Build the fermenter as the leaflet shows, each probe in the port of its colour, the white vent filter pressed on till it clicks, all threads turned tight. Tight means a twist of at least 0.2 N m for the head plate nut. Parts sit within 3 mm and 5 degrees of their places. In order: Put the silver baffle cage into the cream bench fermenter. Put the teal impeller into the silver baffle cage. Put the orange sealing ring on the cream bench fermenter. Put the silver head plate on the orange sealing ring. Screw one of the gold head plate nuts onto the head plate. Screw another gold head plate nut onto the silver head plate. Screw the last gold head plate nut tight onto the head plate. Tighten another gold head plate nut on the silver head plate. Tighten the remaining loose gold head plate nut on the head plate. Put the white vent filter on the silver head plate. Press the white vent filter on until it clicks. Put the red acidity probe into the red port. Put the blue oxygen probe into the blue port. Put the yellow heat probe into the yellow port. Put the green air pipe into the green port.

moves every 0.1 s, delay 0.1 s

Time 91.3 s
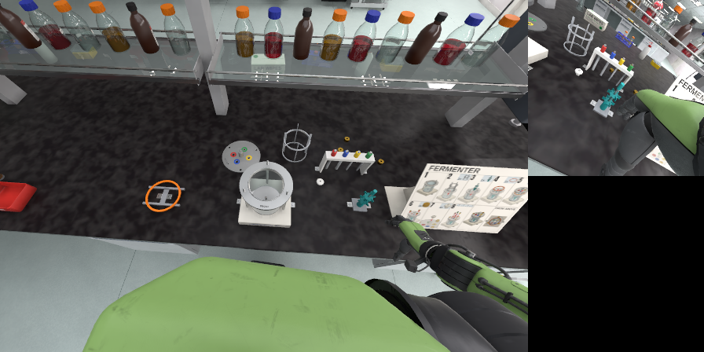C561 R607668284500600500513500599096t515488623i521606624m504606625r487607622e623569210

hold
Rm500498500
Ri498500500m500481499r500489501
Ri496500500m500456485r500458494
Ri495500500m502444462r502436467
Rm502457456r503447447
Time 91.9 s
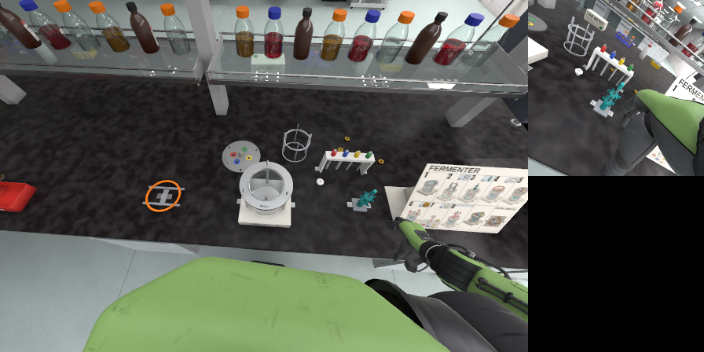C561 R607668284500600500513500599087t515488623i518605624m504574618r487579621e623569210

Ri498500500m502481467r502475456
Rr501496477
Rm500499493r500499493
Rt500501500i499499500m500500496r500500495
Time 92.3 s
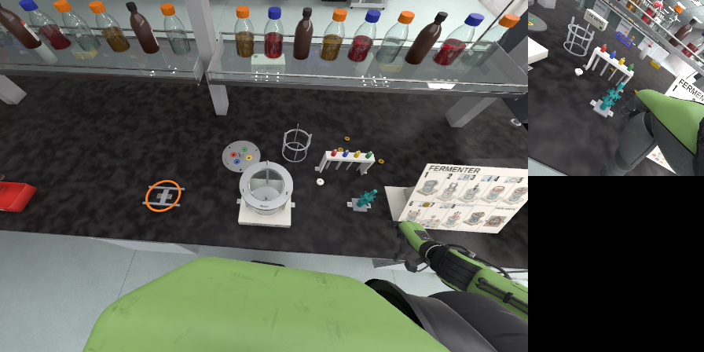C561 R607668284500600500513500599072t515488623i516605624m506544578r490540571e623569210

R501499502500501499500t500509501i499491501
R503498504501503496500t500512501i500489501
R505496507502505493500t500515501i500485501
R507495509502508491500t500513500i500487500
